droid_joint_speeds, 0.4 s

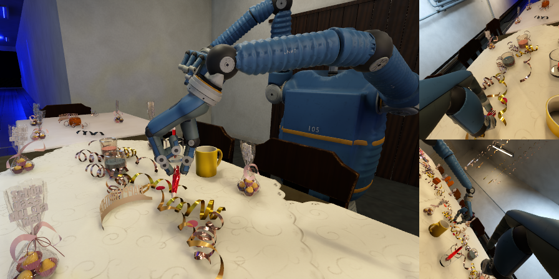R joints 168 -11 -52 128 -85 75 40, 558 -431 315, 56 5 -82, 67 56 49, 18, tips 26 44 198, 28 106 200, 11 70 120, -19 65 106. L joints 112 1 48 43 -34 -49 -12, 892 -21 93, -9 -1 -100, -78 63 6, 3, tips 27 -55 197, 29 -96 200, 11 -72 101, -18 -68 90. Torso joints 33. Camera 1219 521 340, -62 -74 -25, -77 64 0

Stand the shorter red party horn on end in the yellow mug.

[0.00, 0.00, 0.00, 0.00, 0.00, 0.00, 0.00, 0.88, 0.000, 0.000, 0.000, 0.000, 0.000, 0.000, 0.000, 0.000, 0.000, 0.000, 0.000, 0.000, 0.35, 0.11, -0.17, 0.47, 0.11, 0.29, 0.78, 1.00, 0.000, 0.000, 0.000, 0.000, 0.000, 0.000, 0.000, 0.000, 0.000, 0.000, 0.000, 0.000, 0.000]
